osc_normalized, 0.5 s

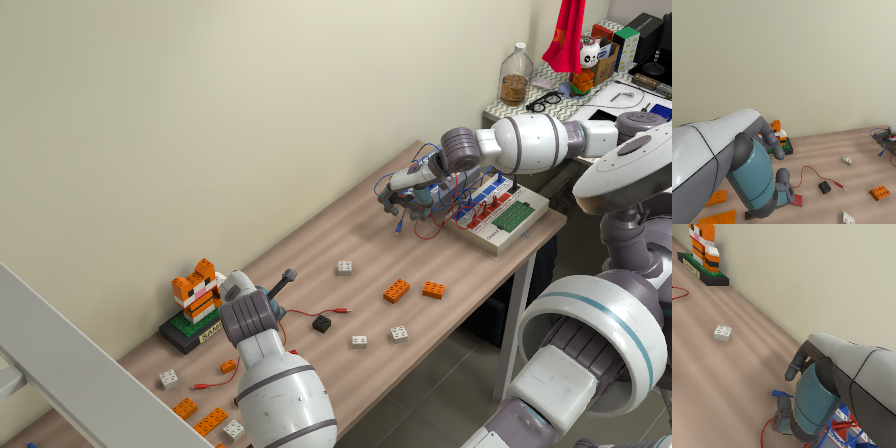R 734 -163 59, -3 8 -100, 95 32 0, 14, tips 24 34 133, 26 83 135, 9 54 93. L 637 401 277, 1 -58 -82, -100 0 -1, 6, tips 24 -39 133, 26 -77 135, 9 -54 93. Camera -244 1157 1560, 50 -54 -68, -74 -67 -1

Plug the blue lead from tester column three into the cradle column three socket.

[-0.002, -0.001, -0.071, 0.000, 0.000, 0.000, 0.75, 0.000, 0.000, 0.000, 0.000, 0.000, 0.000, 0.000, 0.000, 0.000, 0.000, 0.000, 0.000, 0.000, 0.000, 0.000, 0.90, 0.000, 0.000, 0.000, 0.000, 0.000, 0.000, 0.000, 0.000, 0.000]
